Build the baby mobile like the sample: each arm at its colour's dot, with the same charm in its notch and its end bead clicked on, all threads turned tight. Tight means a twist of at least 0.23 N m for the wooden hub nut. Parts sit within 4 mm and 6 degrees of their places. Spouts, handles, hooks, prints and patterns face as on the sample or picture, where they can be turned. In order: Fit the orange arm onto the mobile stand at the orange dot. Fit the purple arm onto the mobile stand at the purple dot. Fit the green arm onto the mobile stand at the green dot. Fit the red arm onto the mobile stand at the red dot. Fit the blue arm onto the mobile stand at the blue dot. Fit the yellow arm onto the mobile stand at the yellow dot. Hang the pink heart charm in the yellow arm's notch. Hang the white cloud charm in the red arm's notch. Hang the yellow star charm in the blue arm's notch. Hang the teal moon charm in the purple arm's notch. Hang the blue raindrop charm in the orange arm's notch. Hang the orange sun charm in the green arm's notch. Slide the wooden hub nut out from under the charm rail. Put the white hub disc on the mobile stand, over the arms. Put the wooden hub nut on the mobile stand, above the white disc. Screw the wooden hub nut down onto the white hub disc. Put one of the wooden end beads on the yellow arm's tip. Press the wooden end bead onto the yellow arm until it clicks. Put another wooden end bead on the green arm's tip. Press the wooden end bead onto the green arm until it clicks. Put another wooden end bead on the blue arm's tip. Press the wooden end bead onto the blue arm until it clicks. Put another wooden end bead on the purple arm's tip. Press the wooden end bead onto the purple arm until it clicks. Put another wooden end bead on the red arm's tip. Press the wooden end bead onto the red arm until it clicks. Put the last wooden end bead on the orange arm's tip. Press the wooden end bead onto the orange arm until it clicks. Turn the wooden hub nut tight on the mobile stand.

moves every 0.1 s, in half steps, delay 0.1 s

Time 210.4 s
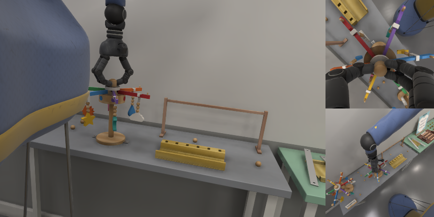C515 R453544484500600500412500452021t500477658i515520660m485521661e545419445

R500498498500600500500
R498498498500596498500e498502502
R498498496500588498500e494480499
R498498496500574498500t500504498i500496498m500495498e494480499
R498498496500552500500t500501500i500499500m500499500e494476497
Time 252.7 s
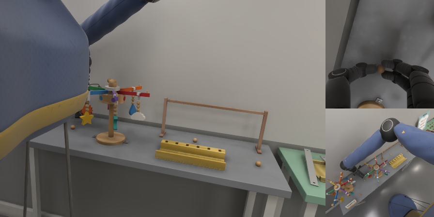C515 R410589527500600501511501401008t500483658i515512659m485515660e486446467

R505378466e543418490
R507372462498500502500e541412486
R506372456498500502500e540418483
R506378450e544422480
R506390434498500502500e546432478
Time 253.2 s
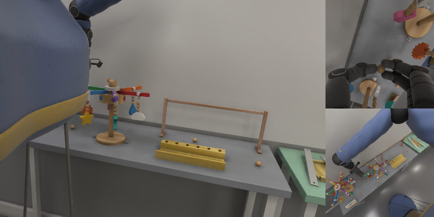C515 R412558517498600502511502401008t500483658i515512659m485515660e499423463

R507406422498500502500e548440476
R506432412
R504456410498500502500
R500484426
R498500450
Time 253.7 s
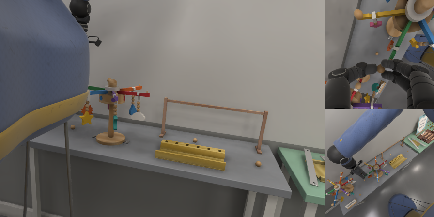C515 R414539499496600502511502401008t500483658i515512659m485515660e510413458

R496510474
R497512490
R496510496
R496506496
hold
